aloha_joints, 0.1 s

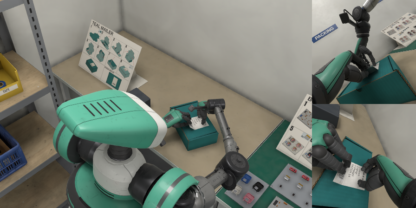R joints 78 14 -75 63 71 -54 -3, 623 41 90, -1 0 -100, 66 75 -1, 29, tips 15 24 125, 21 68 125, 4 68 125, -12 69 122, -27 72 109. L joints 49 53 -77 112 131 37 -72, 552 74 100, 71 -31 -64, -58 26 -77, 0, tips 15 -40 124, 23 -53 125, 6 -54 125, -10 -42 59, -22 -41 54. Torso joints 254. Base. Camera -379 -485 1269, 56 45 -70, 63 -77 0
[0.864, 0.928, -1.347, 1.960, 2.291, 0.644, -1.255, 0.00, 0.015, -0.040, 0.124, 0.023, -0.053, 0.125, 0.006, -0.054, 0.125, -0.010, -0.042, 0.059, -0.022, -0.041, 0.054, 1.367, 0.248, -1.307, 1.101, 1.246, -0.950, -0.048, 0.30, 0.015, 0.024, 0.125, 0.021, 0.068, 0.125, 0.004, 0.068, 0.125, -0.012, 0.069, 0.122, -0.027, 0.072, 0.109, 0.254, 0.000, 0.000, 0.000]

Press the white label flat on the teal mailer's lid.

[0.865, 0.928, -1.347, 1.959, 2.293, 0.643, -1.255, 0.03, 0.015, -0.038, 0.124, 0.023, -0.056, 0.125, 0.006, -0.057, 0.125, -0.010, -0.041, 0.060, -0.022, -0.041, 0.053, 1.362, 0.244, -1.309, 1.092, 1.246, -0.947, -0.053, 0.32, 0.015, 0.025, 0.125, 0.021, 0.069, 0.125, 0.004, 0.071, 0.127, -0.012, 0.069, 0.122, -0.027, 0.072, 0.109, 0.254, 0.000, 0.000, 0.000]
